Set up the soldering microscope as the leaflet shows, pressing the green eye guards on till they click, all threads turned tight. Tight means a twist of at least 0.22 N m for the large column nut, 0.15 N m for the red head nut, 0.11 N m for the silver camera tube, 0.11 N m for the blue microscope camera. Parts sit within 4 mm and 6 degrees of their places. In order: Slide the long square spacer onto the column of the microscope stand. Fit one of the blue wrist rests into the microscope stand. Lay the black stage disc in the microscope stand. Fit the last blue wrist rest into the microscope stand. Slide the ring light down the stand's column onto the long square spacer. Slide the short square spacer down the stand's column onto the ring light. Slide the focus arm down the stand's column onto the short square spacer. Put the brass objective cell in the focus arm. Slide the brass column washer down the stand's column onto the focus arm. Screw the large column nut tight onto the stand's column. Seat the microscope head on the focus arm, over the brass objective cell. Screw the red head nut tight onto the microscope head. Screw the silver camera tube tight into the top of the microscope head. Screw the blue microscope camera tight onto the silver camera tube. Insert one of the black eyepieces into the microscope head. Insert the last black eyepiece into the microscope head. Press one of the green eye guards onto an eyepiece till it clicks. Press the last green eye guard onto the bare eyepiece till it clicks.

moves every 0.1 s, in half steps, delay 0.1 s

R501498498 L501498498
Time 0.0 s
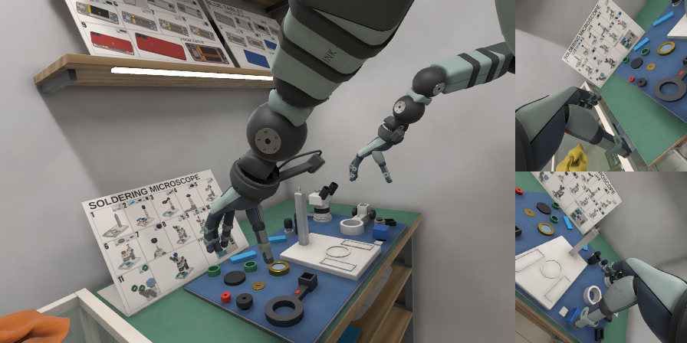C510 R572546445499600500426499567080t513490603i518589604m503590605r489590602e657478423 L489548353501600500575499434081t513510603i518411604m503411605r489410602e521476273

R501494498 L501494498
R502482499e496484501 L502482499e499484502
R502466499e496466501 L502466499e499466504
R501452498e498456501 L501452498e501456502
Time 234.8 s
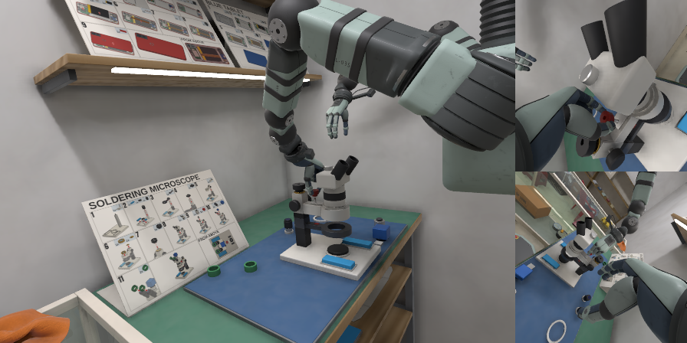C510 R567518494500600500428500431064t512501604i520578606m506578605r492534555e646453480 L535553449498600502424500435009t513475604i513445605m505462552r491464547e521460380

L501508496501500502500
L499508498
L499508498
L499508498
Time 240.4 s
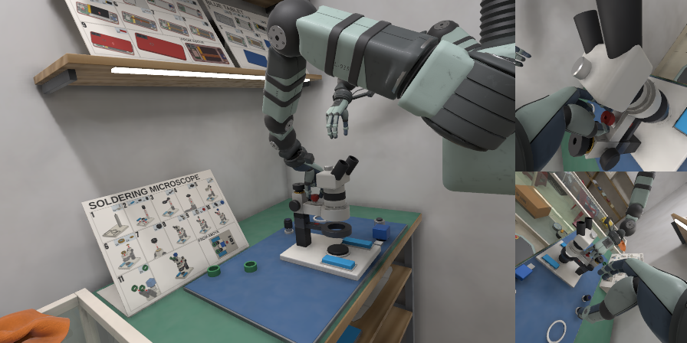C510 R567518494500600500428500431064t512501604i520578606m506578605r492534555e646453480 L535556450499600500424499435004t499472604i526448605m505462558r491465552e521462382

Lt508506500i492493500
Lt513506500i487494500
Lt513505500i488496500
Lt509498499i494502500
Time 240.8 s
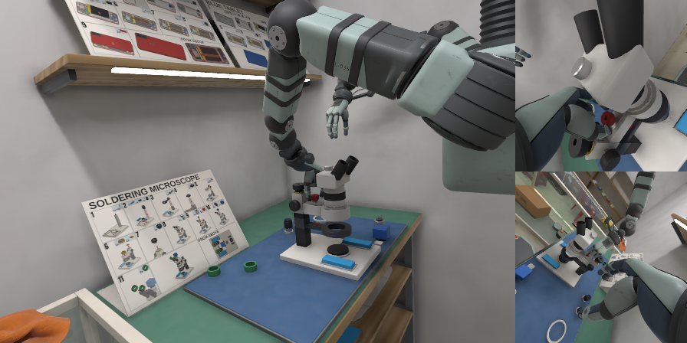C510 R567518494500600500428500431064t512501604i520578606m506578605r492534555e647453480 L535556450499600500424499435015t510479605i514441605m505462558r491465552e521462382

Lt504491498i499509499
Lt501486497i501514498
Lt498487497i502513497
hold
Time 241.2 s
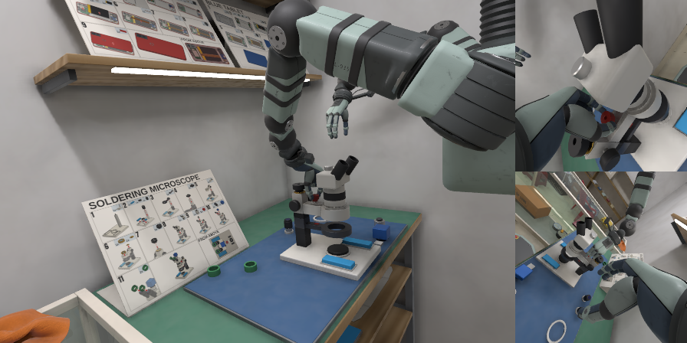C510 R567518494500600500428500431064t512501604i520578606m506578605r492534555e647453480 L535556450499600499424499435009t513475604i513445605m505462558r491465552e521462382

Lt498488497
Lt497487497i503512496
Lt497486497i504512496
Lt497485497i505513496
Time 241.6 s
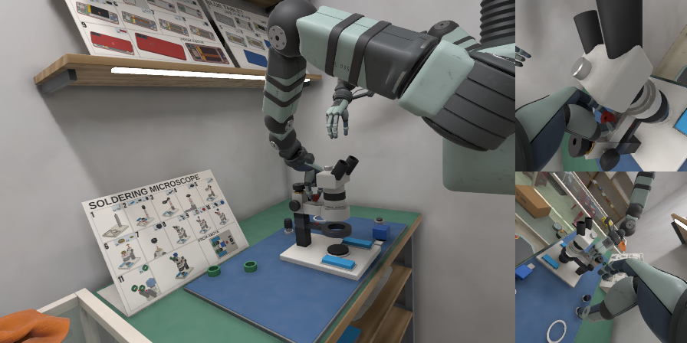C510 R567518494500600500428500431064t512501604i520578606m506578605r492534555e646453480 L535556450499600499424499435009t510475605i515446605m505462558r491465552e521462382

Lt498484497
Lt499484497i501513496
Lt501484497i499513496
Lt497496499i503502500
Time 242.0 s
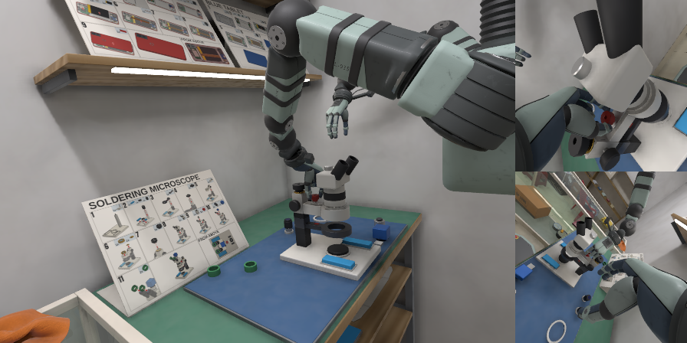C510 R567518494500600500428500431064t512501604i520578606m506578605r492534555e646453480 L535556449499600499424499435004t503472605i522448605m505462558r491465552e521462382

Lt496499499i505500500
Lt496501500i505498500
Lt499503500i501496500
R501498496 Lt505506500i495494500
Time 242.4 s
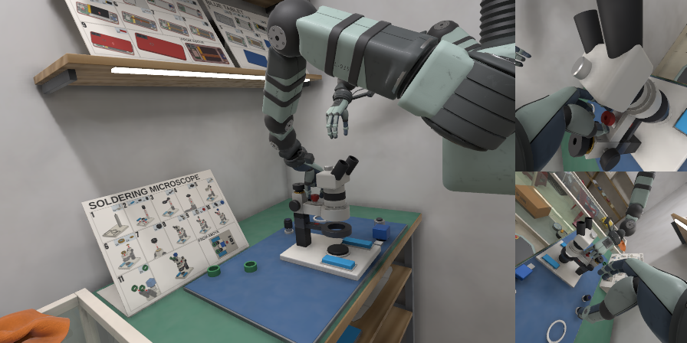C510 R567518494500600500428500431064t512501604i520578606m506578605r492534555e646453480 L535556450499600500424499435005t499473604i527448605m505462558r491465552e521462382

Lt512506500i489493500
Lt514505500i487495500
Lt510500500i491500500
Lt505494499i497507499
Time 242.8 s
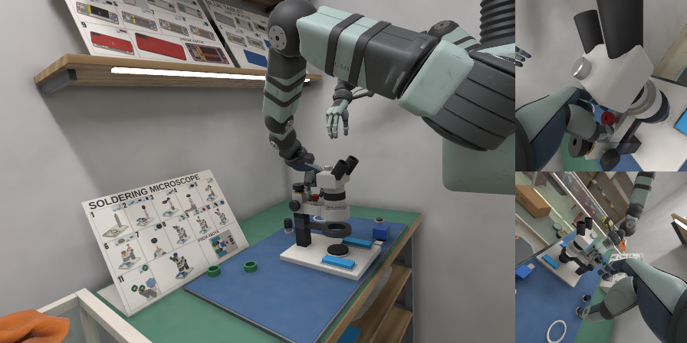C510 R567518494500600500428500431064t512501604i520578606m506578605r492534555e647453480 L535556450499600500424499435015t511479605i514440605m505462558r491465552e521462382

Lt502488497i501513498
Lt501486497i502514497
Lt498488497
Lt497488497
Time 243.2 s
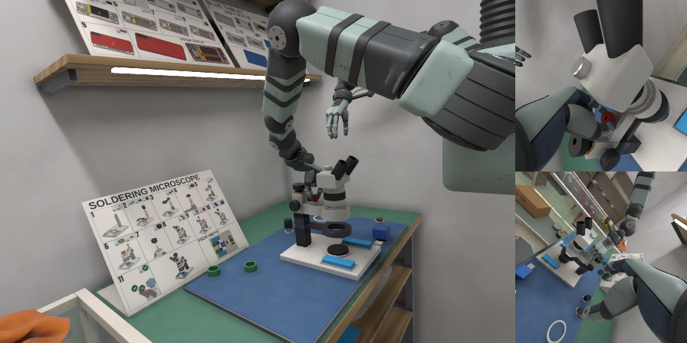C510 R567518494500600500428500431064t512501604i520578606m506578605r492534555e647453480 L535556450499600500424499435009t513476604i513445605m505462558r491465552e521462382

Lt497487496i502511496
Lt497486496i503512496
Lt497486497i504512497
Lt497485497i504513497
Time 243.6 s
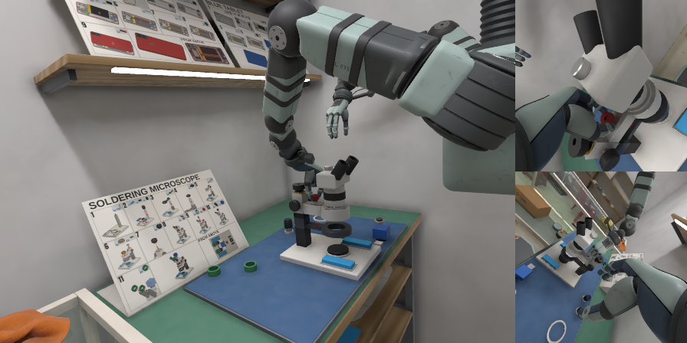C510 R567518494500600500428500431064t512501604i520578606m506578605r492534555e647453480 L535556450499600499424499435008t508475605i517446605m505462558r491465552e521462382

Lt498484497i503513496
Lt500484497i501513496
Lt502484497i499513496
Lt496498500i503500500
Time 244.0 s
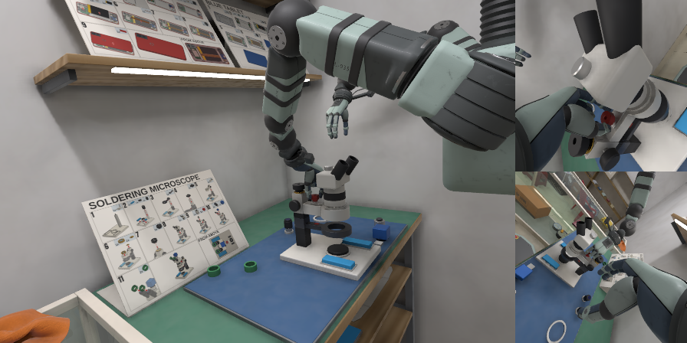C510 R567518494500600500428500431064t512501604i520578606m506578605r492534555e646453480 L535556450499600499424499435004t502472605i523449605m505462558r491465552e521462382

Lt495501500i505498500
Li504497500
Lt502504500i498494500
Lt510506500i491493500
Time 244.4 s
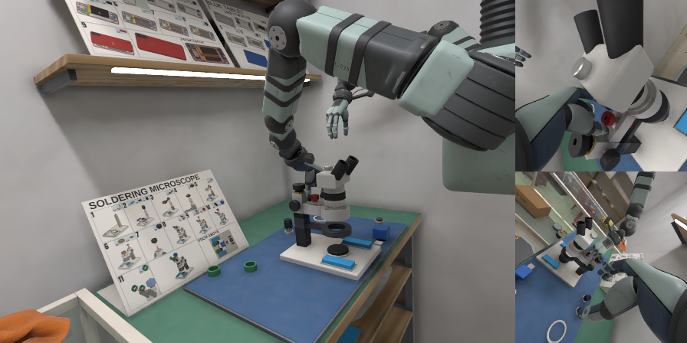C510 R567518494500600500428500431064t512501604i520578606m506578605r492534555e647453480 L535556450499600500424499435008t500474605i525445605m505462558r491465552e521462382

Lt514506500i486494500
Lt513503499i490498500
Lt508497498i495504499
Lt503490498i500511498
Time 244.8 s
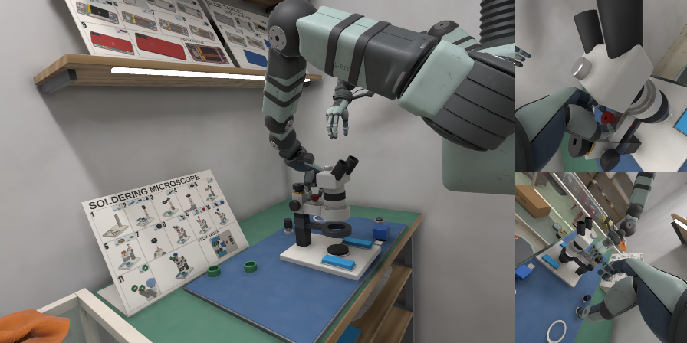C510 R567518494500600500428500431064t512501604i520578606m506578605r492534555e647453480 L535556450499600499424499435012t514477604i513443605m505462558r491465552e521462382

Lt501486497i501514497
Lt498488497
Lt498488497i502511497
Lt498488497i503512497
Lt497487497
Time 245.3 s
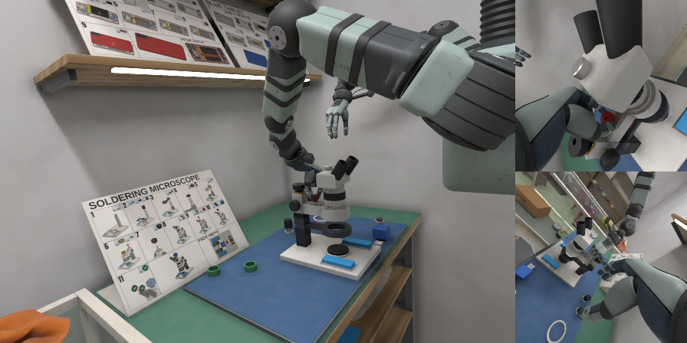C510 R567518494500600500428500431064t512501604i520578606m506578605r492534555e647453480 L535556450499600499424499435009t512475604i513445605m505462558r491465552e521462382

Lt497486497i504512497
Lt497485497i504513496
Lt498484497
Lt500484497i501513496
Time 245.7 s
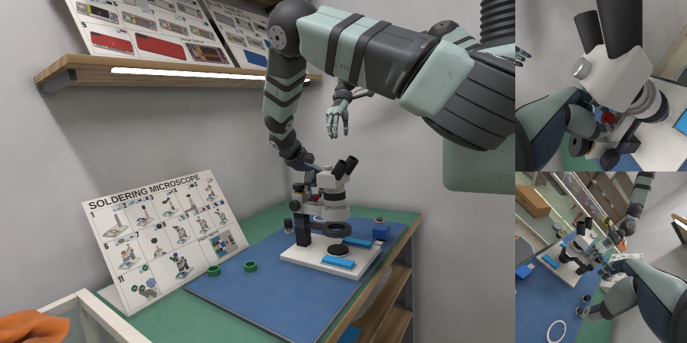C510 R567518494500600500428500431064t512501604i520578606m506578605r492534555e647453480 L535556450499600500424499435007t506474605i520447605m505462558r491465552e521462382

Lt501484497i499513496
Lt496497499i503502500
Lt495500500i504499500
Lt496501500i504498500
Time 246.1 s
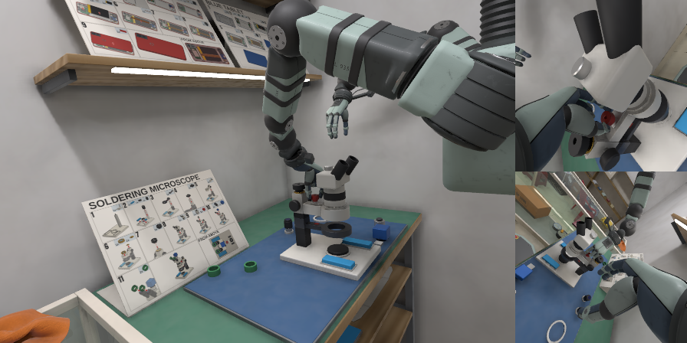C510 R567518494500600500428500431064t512501604i520578606m506578605r492534555e646453480 L535556450499600500424499435004t501472604i524449605m505462558r491465552e521462382

Lt500503500i500495500
Lt507506500i494493500
Lt513507500i488493500
Lt514505500i488496500
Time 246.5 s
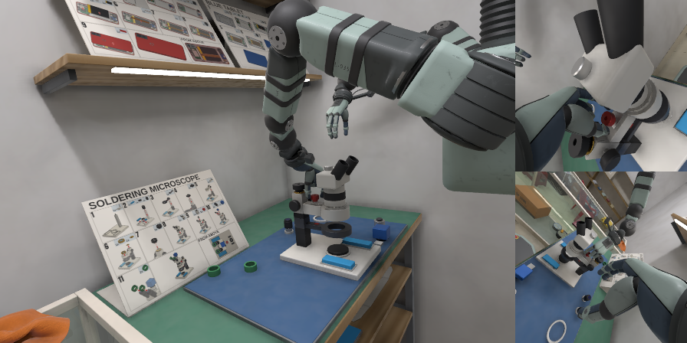C510 R567518494500600500428500431064t512501604i520578606m506578605r492534555e647453480 L535556450499600500424499435013t505477605i520442605m505462558r491465552e521462382

Lt510499499i493501500
Lt504492498i498508499
Lt501487497i501513497
Lt498487497i502513497
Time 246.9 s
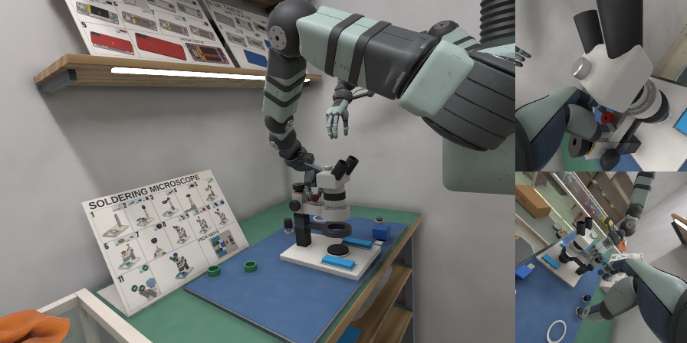C510 R567518494500600500428500431064t512501604i520578606m506578605r492534555e647453480 L535556450499600499424499435011t514476604i513444605m505462558r491465552e521462382

Lt498488497
Lt498488497
Lt497487497i502512497
Lt497486497i503512497
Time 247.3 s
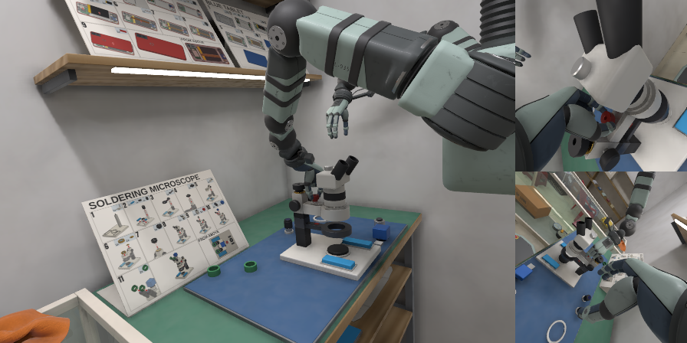C510 R567518494500600500428500431064t512501604i520578606m506578605r492534555e647453480 L535556450499600499424499435009t511475604i514445605m505462558r491465552e521462382

Lt497485497i504513496
Lt498484497
Lt499484497i502513496
Lt501484497i501513496
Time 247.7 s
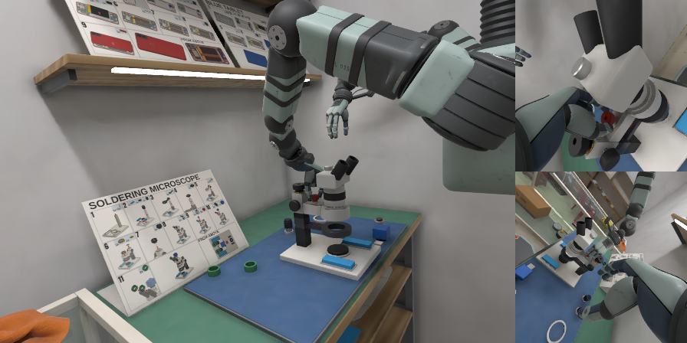C510 R567518494500600500428500431064t512501604i520578606m506578605r492534555e646453480 L535556450499600499424499435006t505474605i520447605m505462558r491465552e521462382

Lt496496499i503503500
Lt496499499i504500500
Lt495500500i504498500
Lt498502500i502497500
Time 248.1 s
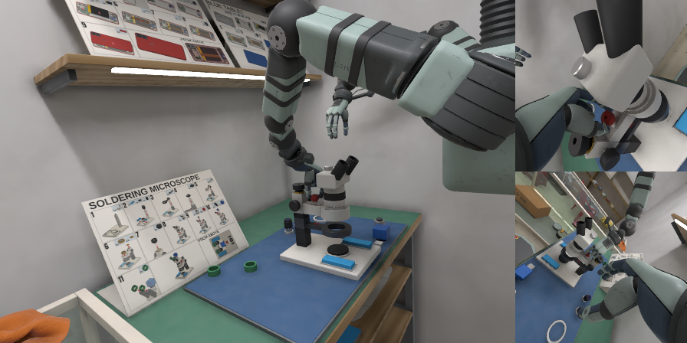C510 R567518494500600500428500431064t512501604i520578606m506578605r492534555e647453480 L535556450499600500424499435005t499472604i526448605m505462558r491465552e521462382

Lt504505500i496494500
Lt511506500i490493500
Lt514506500i486495500
Lt511502500i490499500
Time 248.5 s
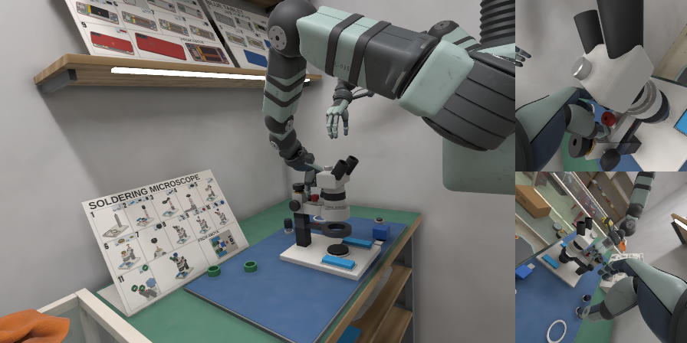C510 R567518494500600500428500431064t512501604i520578606m506578605r492534555e647453480 L535556450499600500424499435013t506477605i519442605m505462558r491465552e521462382

Lt506495499i496505499
Lt502489498i500511498
Lt501486496i502514497
Lt498488497
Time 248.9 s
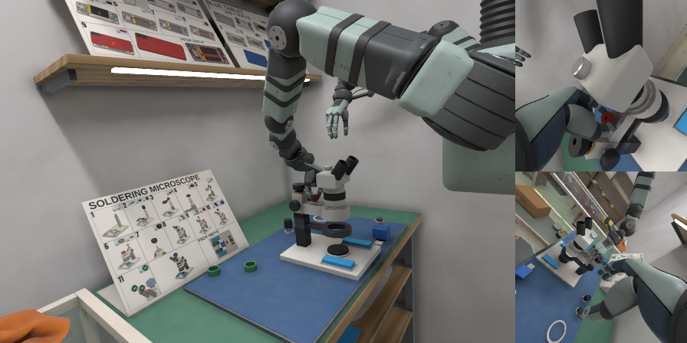C510 R567518494500600500428500431064t512501604i520578606m506578605r492534555e647453480 L535556450499600499424499435010t513476604i513445605m505462558r491465552e521462382

Lt498488497i502512497
Lt498487497i503512497
Lt498486496
Lt497486496i504512496
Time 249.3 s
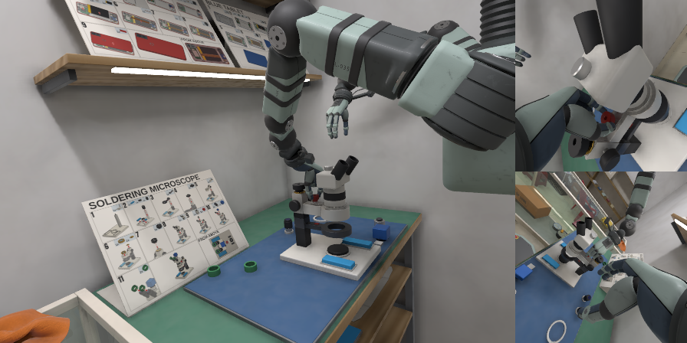C510 R567518494500600500428500431064t512501604i520578606m506578605r492534555e647453480 L535556450499600500424499435009t511475605i515445605m505462558r491465552e521462382

Lt497485497i503513496
Lt498484497i503513496
Lt500484497i502513496
Lt502484497i500513496
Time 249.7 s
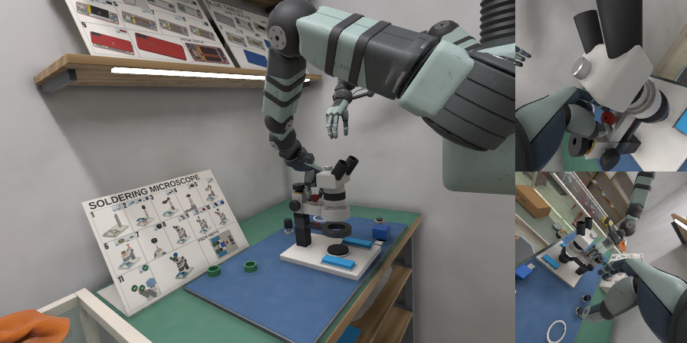C510 R567518494500600500428500431064t512501604i520578606m506578605r492534555e647453480 L535556450499600499424499435005t503473605i523449605m505462558r491465552e521462382

Lt496497500i503501500
Lt495500500i504498500
Lt496501499i503497500
Lt501503499i499495500
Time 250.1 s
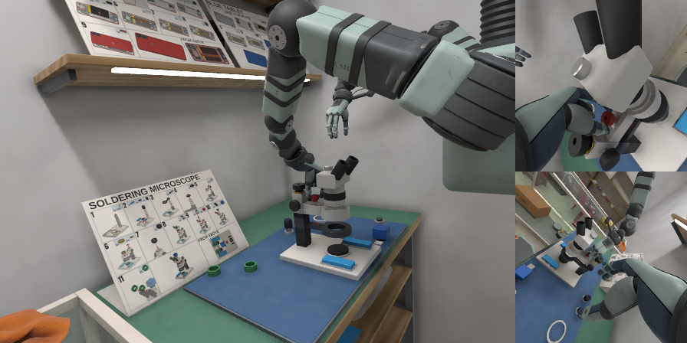C510 R567518494500600500428500431064t512501604i520578606m506578605r492534555e647453480 L535556450499600500424499435005t498473604i526447605m505462558r491465552e521462382

Lt508506500i492493500
Lt513507500i487494500
Lt514505500i489496500
Lt509498499i494502500
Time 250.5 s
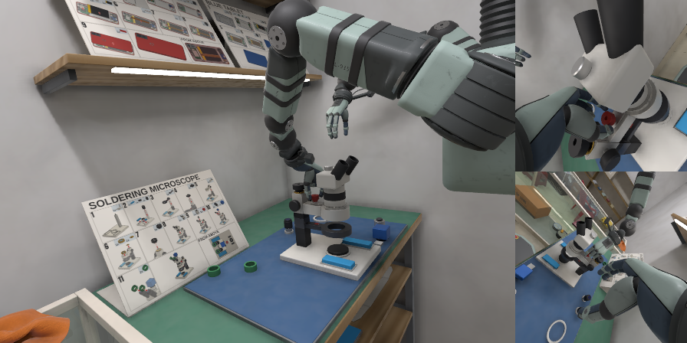C510 R567518494500600500428500431064t512501604i520578606m506578605r492534555e647453480 L535556450499600500424499435015t511479604i515441605m505462558r491465552e521462382

Lt504491498i499509499
Lt501486497i501514497
Lt498487497i502513497
Lt497488497
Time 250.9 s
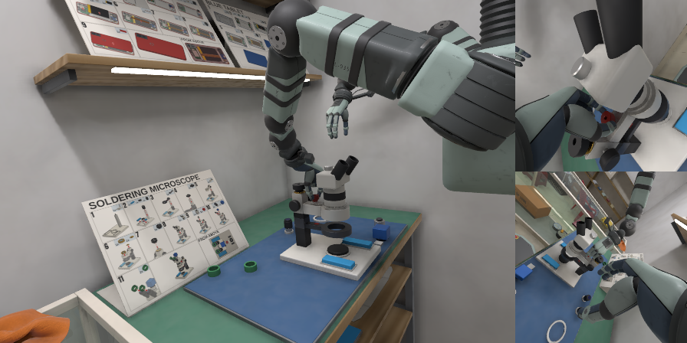C510 R567518494500600500428500431064t512501604i520578606m506578605r492534555e647453480 L535556450499600499424499435009t514475604i513445605m505462558r491465552e521462382

hold
L499500498t497487497i503512496
Lt496486497
Lt496485497i504513496
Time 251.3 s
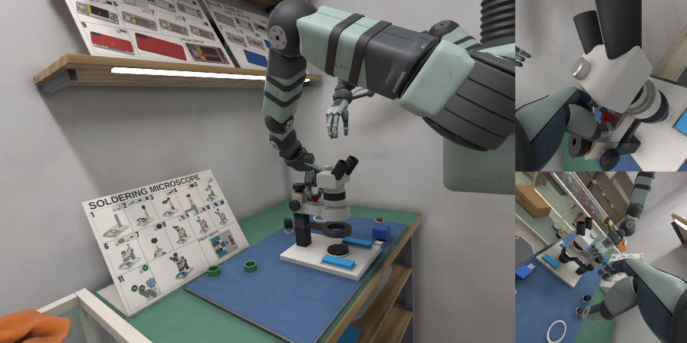C510 R567518494500600500428500431064t512501604i520578606m506578605r492534555e646453480 L535556449499600500424499435009t511475604i516446605m505462558r491465552e521462382

Lt497484497
Li502513496
Lt500484497i500513496
Lt496496499i503502500
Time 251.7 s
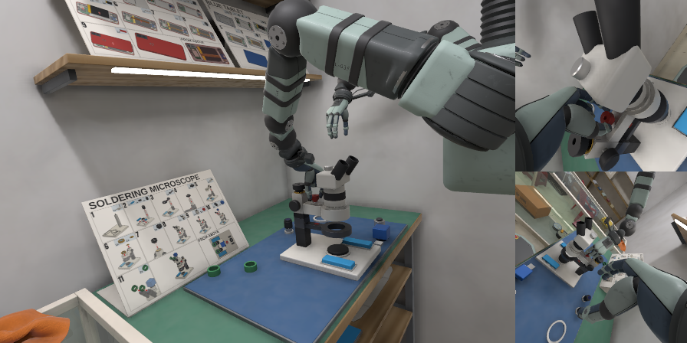C510 R567518494500600500428500431064t512501604i520578606m506578605r492534555e646453480 L535556449499600499424499435004t503472605i523449605m505462558r491465552e521462382

Lt495499499i504499500
Lt495501499i504498500
Lt498502500i501497500
Lt505505500i495494500
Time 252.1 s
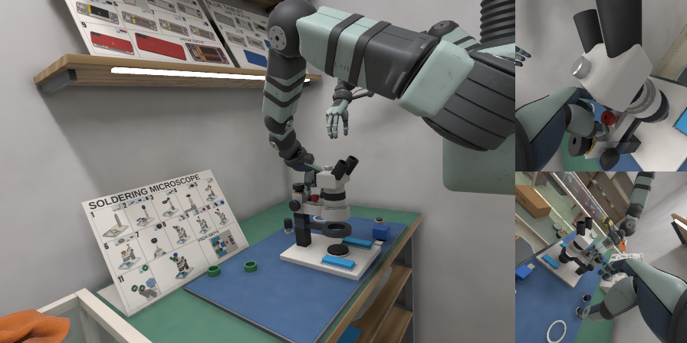C510 R567518494500600500428500431064t512501604i520578606m506578605r492534555e646453480 L535556450499600500424499435007t499473604i526446605m505462558r491465552e521462382

Lt511507500i488493500
Lt514506500i487495500
Lt510501500i491500500
Lt505494499i497507499
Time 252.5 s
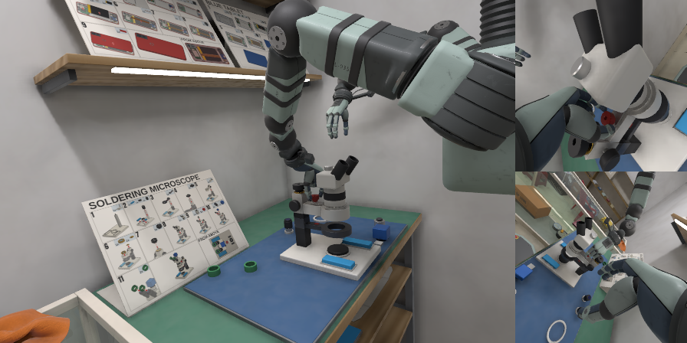C510 R567518494500600500428500431064t512501604i520578606m506578605r492534555e647453480 L535556450499600500424499435015t513479604i513441605m505462558r491465552e521462382

Lt502488498i501513498
Lt501486497i502514497
Lt498488497
Lt497488497
Lt496487497i503512497
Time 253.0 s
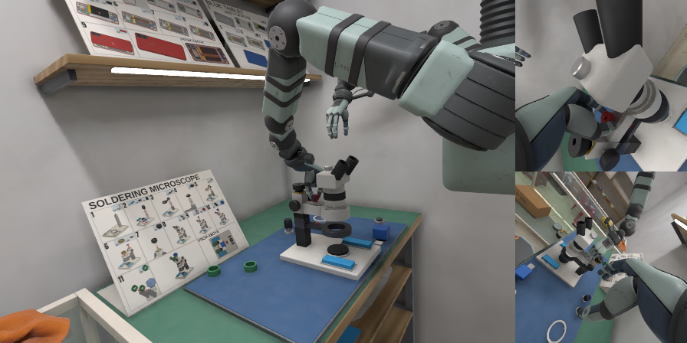C510 R567518494500600500428500431064t512501604i520578606m506578605r492534555e647453480 L535556450499600499424499435010t513475604i513445605m505462558r491465552e521462382

Li504513496
Lt496486496i504513496
Lt497485497i503514496
Lt498484497i502514496
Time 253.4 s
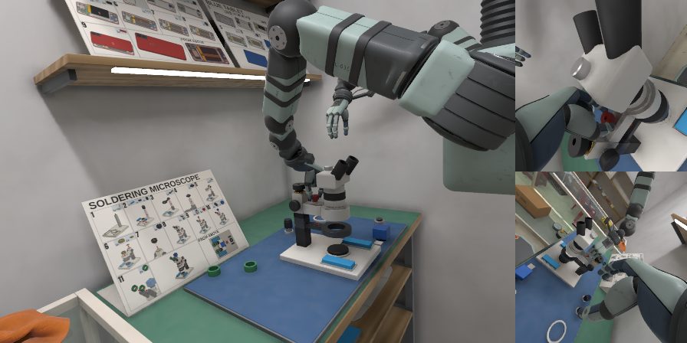C510 R567518494500600500428500431064t512501604i520578606m506578605r492534555e646453480 L535556450499600499424499435008t508474604i518446605m505462558r491465552e521462382

Li501514496
Lt502485497
Lt497499500i504500500
Lt496501500i505498500
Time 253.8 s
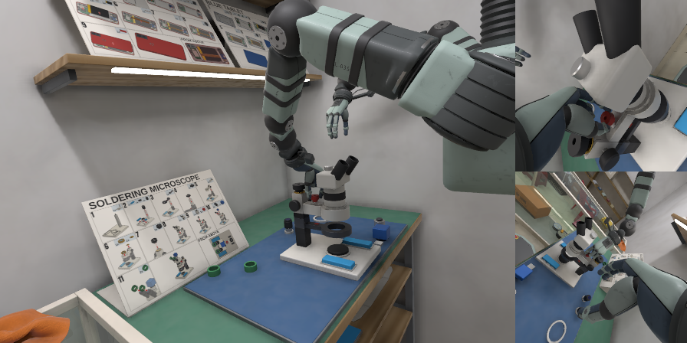C510 R567518494500600500428500431064t512501604i520578606m506578605r492534555e646453480 L535556449499600499424499435003t501471604i524450605m505462558r491465552e521462382

Lt497502500i503496500
Lt502505500i498494500
Lt509507500i491493500
Lt514506500i487494500
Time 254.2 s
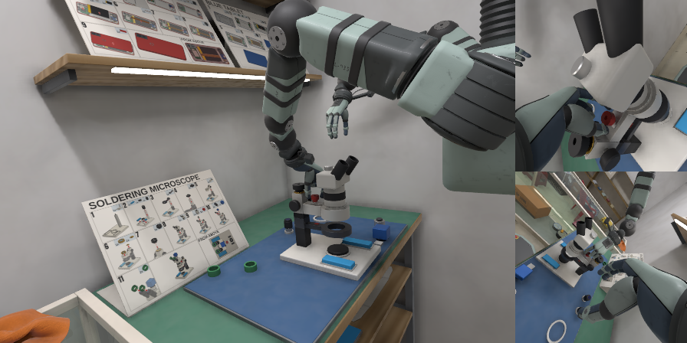C510 R567518494500600500428500431064t512501604i520578606m506578605r492534555e647453480 L535556450499600500424499435008t500474604i525444605m505462558r491465552e521462382

Lt512503500i489498500
Lt507497499i494504500
Lt503490498i499511499
Lt501486497i502514497
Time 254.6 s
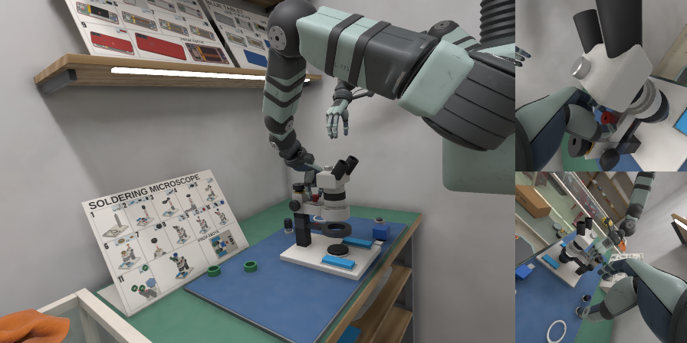C510 R567518494500600500428500431064t512501604i520578606m506578605r492534555e647453480 L535556450499600499424499435010t514476604i512444605m505462558r491465552e521462382

Lt498488497i502512497
hold
Lt497488497i502512497
Lt497487497i503512496
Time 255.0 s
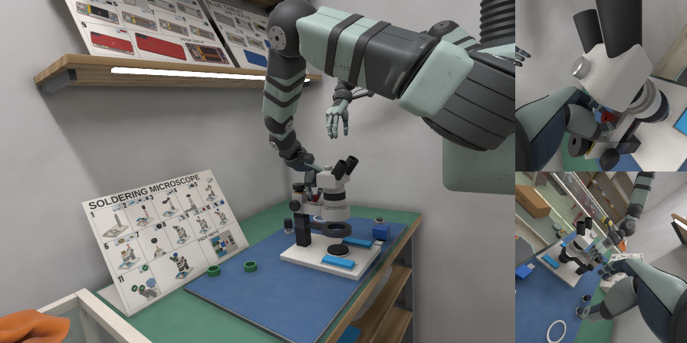C510 R567518494500600500428500431064t512501604i520578606m506578605r492534555e647453480 L535556450499600499424499435009t512475604i513445605m505462558r491465552e521462382

Lt497486497i504513496
Lt497486497i504513496
Lt498485497i503513496
Lt500484497i502513496
